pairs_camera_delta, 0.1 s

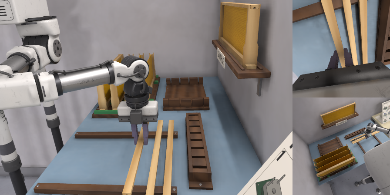R -16 130 747, 8 93 36, 99 -2 -15, 18. Base. Camera 458, -7 -93 -36

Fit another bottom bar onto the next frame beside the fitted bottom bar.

position x=-5 y=-54 z=+11 rotation rx=+0.0 ry=-0.1 rz=+0.1 grip=-18 | base forward=+0 left=+0 turn_left=+0.0
